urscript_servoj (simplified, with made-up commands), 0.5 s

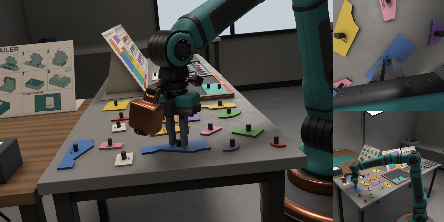R joints -48 11 101 0 67 -22, 523 510 21, 0 0 -100, -94 34 0, 22. Camera 378 1248 331, 21 -93 -30, -98 -19 -9
servoj([-0.8350, 0.1973, 1.7633, -0.0003, 1.1768, -0.3881])
rq_move(204)

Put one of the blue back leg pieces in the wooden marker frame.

servoj([-0.8354, 0.1946, 1.7587, -0.0002, 1.1855, -0.3878])
rq_move(255)
